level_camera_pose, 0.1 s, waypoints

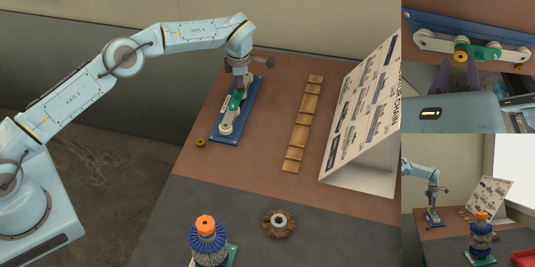R 22 968 1035, 0 100 0, 5 0 -100, 34. Base. Camera 1056, -8 75 66, 99 10 0
R505742509500600500505500400034 B500500500

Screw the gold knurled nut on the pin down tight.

R507742509500600500552500414034
